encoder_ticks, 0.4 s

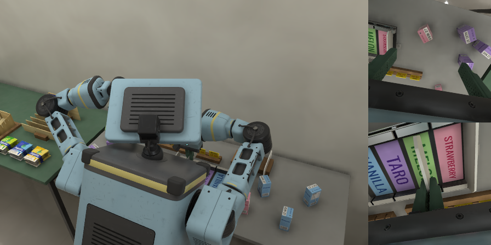R joints 133 9 -101 98 -79 80 -94, 443 28 93, 0 0 -100, -1 100 0, 3. L joints 154 62 -85 130 126 -105 74, 326 261 273, 0 0 -100, -1 100 0, 110. Torso joints 369. Base. Camera -495 -457 1104, 70 38 -61, 44 -90 -5
3556,2149,904,3163,1153,2959,983,3,3799,2758,1078,3530,3476,850,2889,110,369,0,0,2048

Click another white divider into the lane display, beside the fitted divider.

3545,2115,903,3165,1142,2946,1020,0,3799,2759,1078,3530,3476,850,2889,110,369,0,0,2048
